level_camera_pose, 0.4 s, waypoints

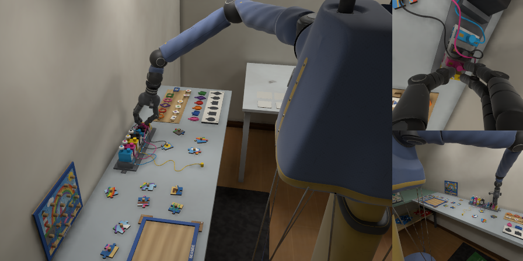R -263 968 1632, -27 96 0, -95 -26 -17, 12, tips 0 -16 175, 15 23 178, -15 16 177. Base. Camera 1842, 1 53 85, 100 -1 0
R434742658473596500405474483012t500500500i500500500m500500500 B500500500

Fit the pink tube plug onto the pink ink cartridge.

R434740658474597500405474484024t500490503i500497499m500503501
